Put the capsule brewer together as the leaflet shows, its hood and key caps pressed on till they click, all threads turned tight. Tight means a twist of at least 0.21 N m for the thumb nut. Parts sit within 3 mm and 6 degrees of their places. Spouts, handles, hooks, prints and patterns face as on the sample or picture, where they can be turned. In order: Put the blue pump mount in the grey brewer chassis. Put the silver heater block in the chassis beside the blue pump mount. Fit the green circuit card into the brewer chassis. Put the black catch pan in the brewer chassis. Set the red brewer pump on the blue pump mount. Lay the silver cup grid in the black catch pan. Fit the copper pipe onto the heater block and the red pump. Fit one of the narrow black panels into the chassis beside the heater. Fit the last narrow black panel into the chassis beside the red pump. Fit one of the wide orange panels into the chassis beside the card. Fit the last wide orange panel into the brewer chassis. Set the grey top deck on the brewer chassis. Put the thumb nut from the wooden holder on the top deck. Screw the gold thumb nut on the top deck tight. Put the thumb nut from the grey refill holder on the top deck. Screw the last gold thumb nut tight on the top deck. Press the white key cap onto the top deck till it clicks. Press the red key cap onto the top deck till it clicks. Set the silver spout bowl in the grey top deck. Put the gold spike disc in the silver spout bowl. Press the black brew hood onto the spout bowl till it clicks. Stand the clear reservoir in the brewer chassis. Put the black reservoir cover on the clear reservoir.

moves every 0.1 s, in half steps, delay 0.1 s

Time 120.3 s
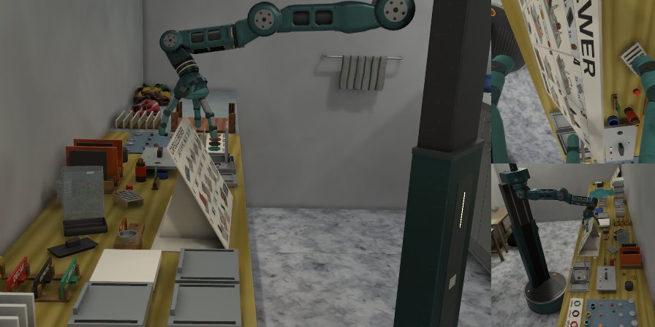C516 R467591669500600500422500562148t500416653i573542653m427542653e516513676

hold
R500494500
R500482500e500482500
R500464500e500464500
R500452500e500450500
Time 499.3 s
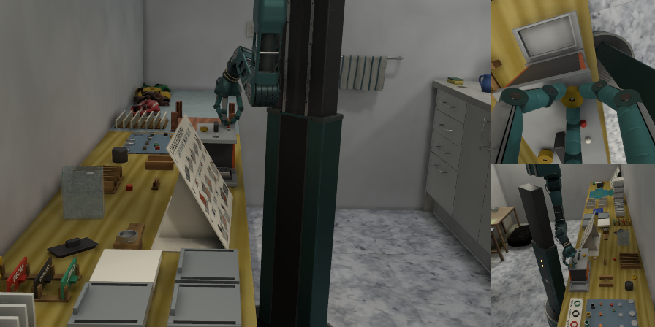C516 R489608784500600500575500434020t500482651i515509651m483510652e518569711

Rt500499500i499500500m500500501
Rt500499500i500500499m499500500
Rt500498500i500500499m499501500
Rt500498499i500500499m499501499
Rt500498500i501500500m498501500
Rt500497500i502501500m497502500
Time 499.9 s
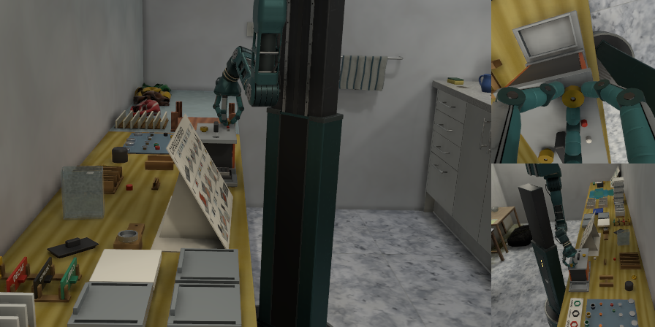C516 R489607784500600500575500434027t500478651i518510652m480511652e518569711

Rt500499501
Rt500499500
Rt500499500i503501500
Rt500498500
Rt500498501i503502501
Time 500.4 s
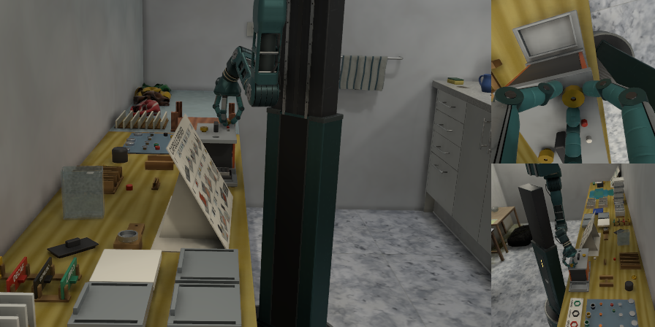C516 R489608784500600500575500434032t500476652i520511652m478513652e518569711

hold
hold
R499480498t500499500
R497462497m499500500
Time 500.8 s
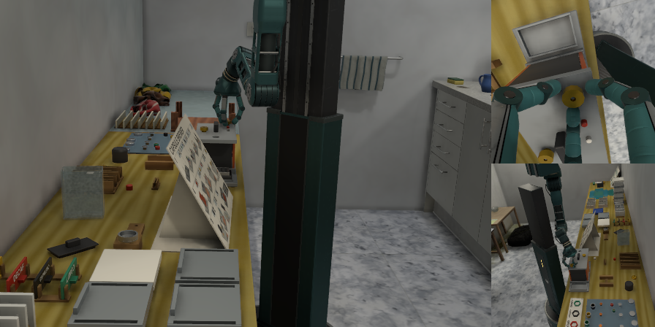C516 R489607784500600500575500434035t500474652i523513653m478513652e518569711

R486458490500494500500
R474464477500486500500
R458472459500478500500
R442480443500472500500
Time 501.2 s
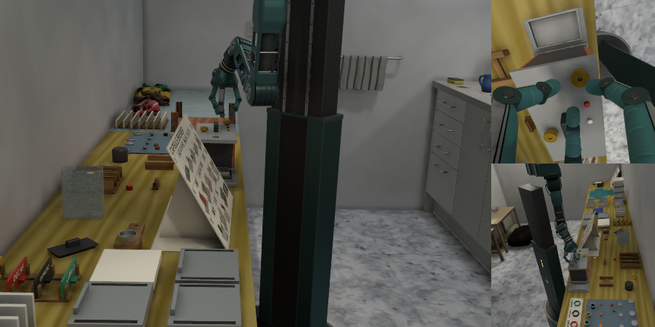C516 R485599781500600501579500439036t500473652i523513653m477513652e517569713

R433492433498466501500
R429502428498462501500
R428510426498462501500
R432516425500462500500
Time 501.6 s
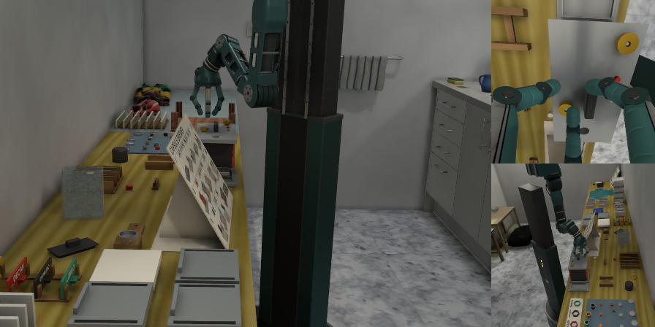C516 R471598766500600500592500462036t500473652i523513653m477513652e517569709

R438524423501462502500
R443530421499460503500t500497500i503502500m498501500
R449536420499460503500t500492500i508504500m493504500
R457544417498462501500t500487500i512507500m488507500
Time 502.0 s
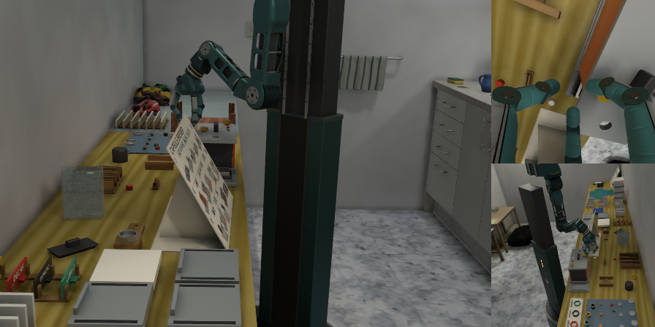C516 R457603749500600501599500490039t500472652i524514653m476514652e518570704

R469550415498462501500
R478554419498460501500
R491560419499460503500
R500566420499460503500
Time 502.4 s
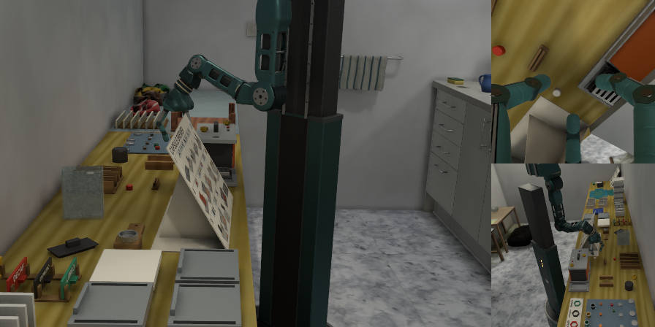C516 R451614731501600500598499519064t500460652i535520653m465520653e522570701

R507570424499460503500
R512572431498464501500
R510568446500472500500
R507560464500480500500
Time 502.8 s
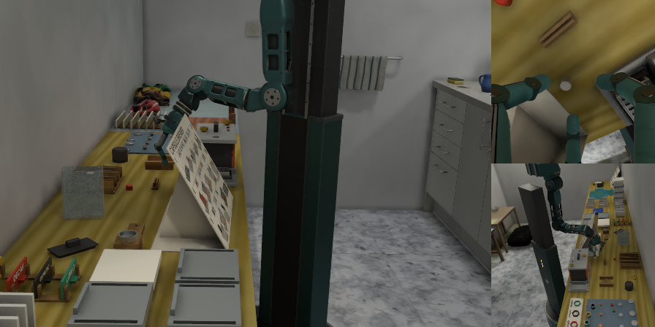C516 R453629716500600500589500546064t500460652i535520653m465520653e529569698

R506548479498488501500
R503534491
R501516497
R500504500
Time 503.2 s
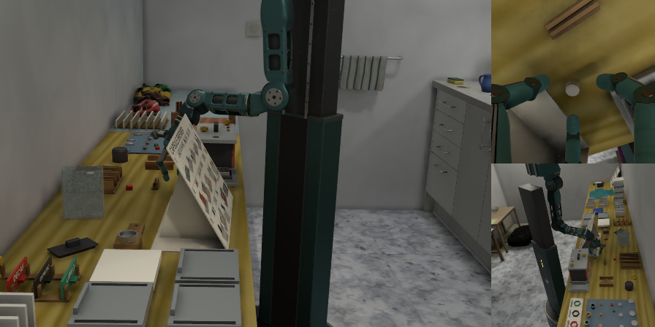C516 R454639712500600500585500552064t500460652i535520653m465520653e530569698

hold
hold
R498516501502498499500
R496532501
R496538501
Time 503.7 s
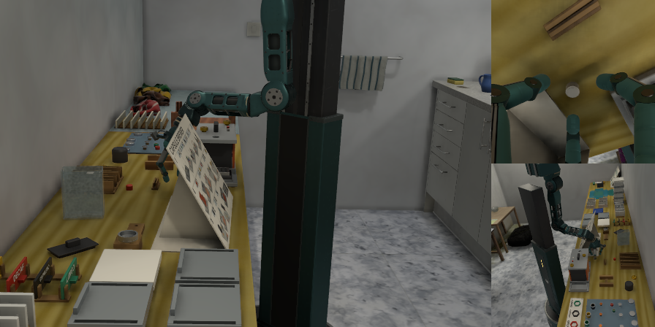C516 R454640712500600500585500553064t500460652i535520653m465520653e529569699

R498534501
R500522500
hold
hold
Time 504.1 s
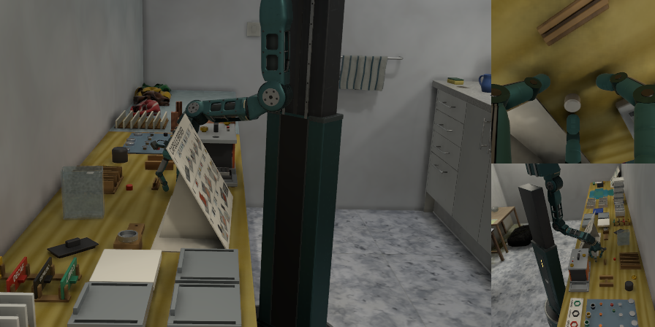C516 R453647712500600501585499553064t500460652i535520653m465520653e527569699

Rt500503500i497498500m503499500
Rt500505500i495497500m504497500
hold
Rt500505500i495497500m504497500
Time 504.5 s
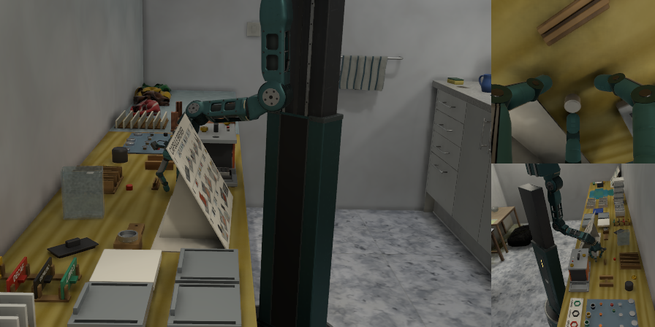C516 R453647712500600501585500553058t500463652i532518653m467519653e527569699

Rt500505500i495497500m504497500
Rt500505500i495497500m504497500
Rt500505500i495497500m504497500
Rt500505500i495497500m504497500
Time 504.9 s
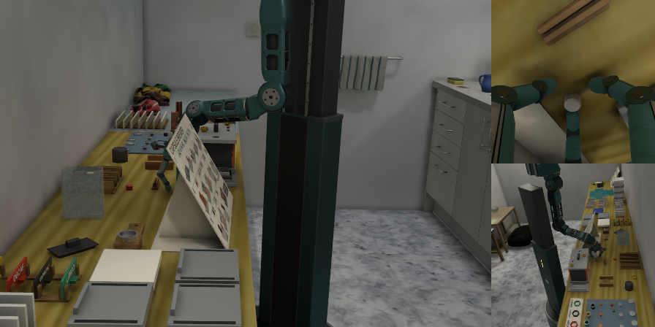C516 R453647712500600501585500553046t500469652i526515653m472516653e527569699

Rt500505500i495497500m504497500
Rt500505500i495497500m504497500
Rt500505500i495497500m504497500
Rt500505500i495497500m504497500
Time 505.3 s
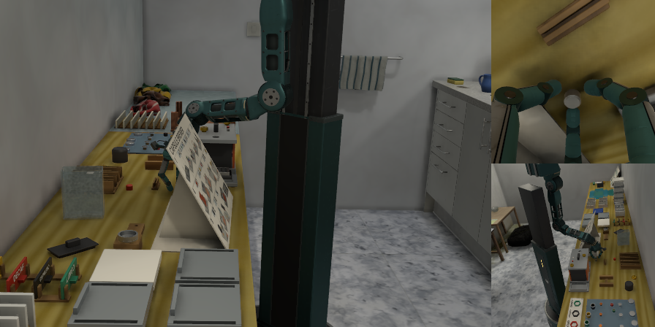C516 R453647712500600501585500553033t500476652i521512653m477513653e527569699

Rt500505500i495497500m505497500
Rt500505500i495497500m505497500
Rt500505500i495497500m505497500
Rt500505500i495497500m505497500
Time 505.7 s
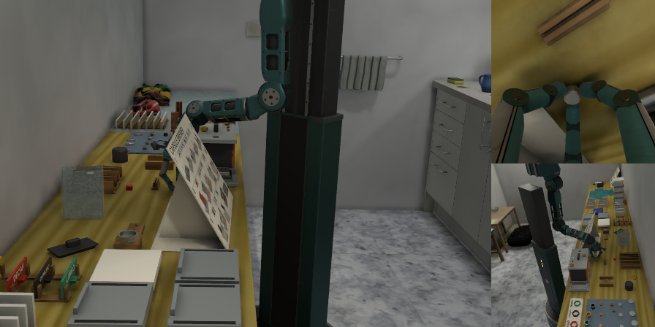C516 R453647712500600501585500553021t500482652i515509653m482510653e527569699

Rt500501499i497498498m503498498
Rt500505497i492495495m508495495
Rt500509495i487493492m513493493
Rt500511495i486492492m514492493
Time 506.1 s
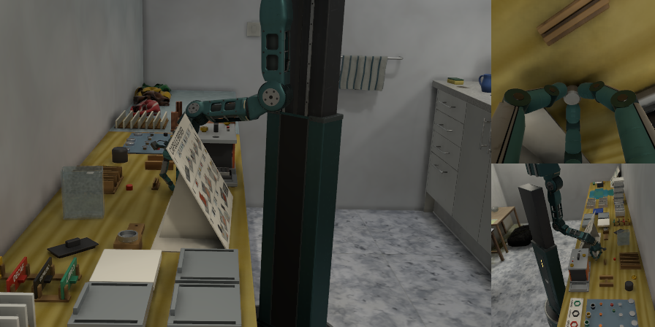C516 R453647712500600501585500553018t500483652i513508652m484509652e527569699

hold
hold
R501478502
R500454506501504502500
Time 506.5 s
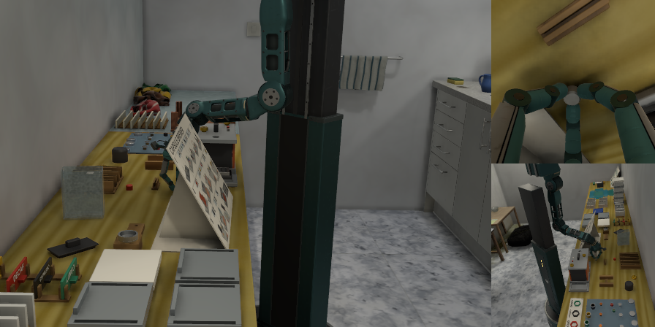C516 R453647712500600500585500553017t500483652i513507652m484509652e527569699

R499430517499514503500
R499416530498524501500
R501408544498536501500
R504406553498542501500
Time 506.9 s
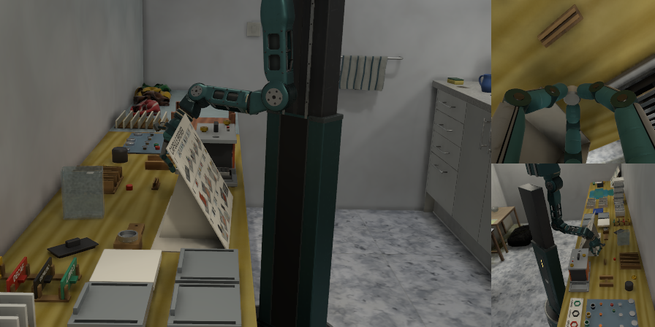C516 R453631717499600500591501542017t500483652i513507652m484509652e530569698

R508408556498546501500
R511410560500550500500
R522416562500550500500
R533424563500550500500
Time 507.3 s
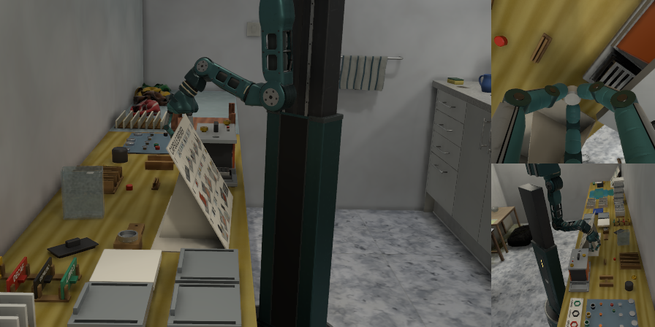C516 R455611729497600499600503507017t500483652i513507652m484509652e529569697

R550436564499552498500
R567448565501554497500
R578460566501554497500
R583472564501552497500
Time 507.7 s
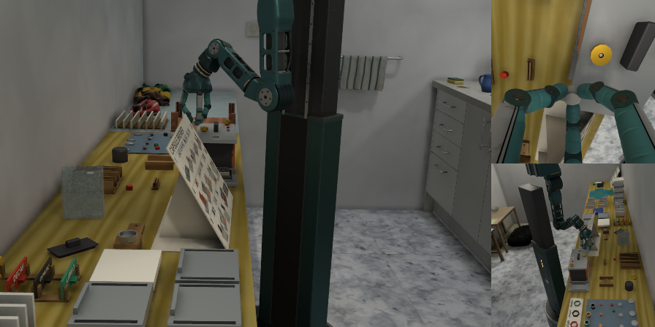C516 R467598743497600500595503468017t500483652i513507652m484509652e527569695

R587488561501552496500
R586502559501550496500
R570518549501540496500
R554532537501530496500
